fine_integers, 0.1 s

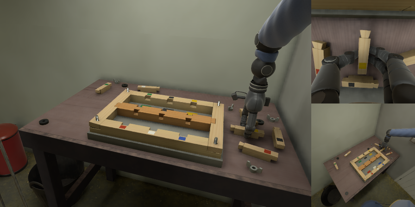R 656 -740 24, 0 0 -100, 100 -8 0, 20, tips 0 -21 175, 15 21 178, -15 21 178. Base. Camera -142 -558 499, 87 22 -45, 26 -97 3
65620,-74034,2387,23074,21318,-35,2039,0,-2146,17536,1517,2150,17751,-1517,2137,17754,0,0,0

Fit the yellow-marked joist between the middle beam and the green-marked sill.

65569,-74045,3169,23077,21318,-46,539,0,596,16283,1517,-39,16870,-1517,-165,16881,0,0,1
